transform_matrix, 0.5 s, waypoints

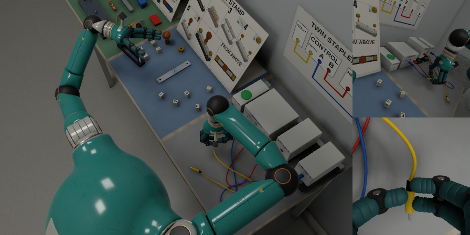R 433 -11 52, -6 -5 -100, -73 68 1, 2, tips 0 -12 129, 12 7 131, -12 8 131. L 463 375 251, 45 -89 -7, -81 -44 39, 126, tips 0 75 145, 12 -74 147, -12 -74 147. Base. Camera 16 -400 1310, 26 40 -88, 76 -65 -7
right matrix: -0.681 -0.730 -0.059 0.433 -0.728 0.683 -0.055 -0.011 0.081 0.006 -0.997 0.052; gripper: 0.002; thumb: 0.000 -0.012 0.129; index: 0.012 0.007 0.131; middle: -0.012 0.008 0.131
left matrix: 0.378 -0.809 0.450 0.463 0.119 -0.440 -0.890 0.375 0.918 0.390 -0.070 0.251; gripper: 0.126; thumb: 0.000 0.075 0.145; index: 0.012 -0.074 0.147; middle: -0.012 -0.074 0.147
base: 0.000 0.000 0.000

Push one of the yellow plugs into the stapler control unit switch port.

right matrix: -0.980 -0.200 -0.019 0.494 -0.197 0.975 -0.103 -0.004 0.040 -0.098 -0.994 0.050; gripper: 0.000; thumb: 0.000 0.005 0.117; index: 0.012 -0.009 0.121; middle: -0.012 -0.008 0.120
left matrix: 0.377 -0.809 0.450 0.463 0.119 -0.439 -0.890 0.375 0.918 0.389 -0.070 0.252
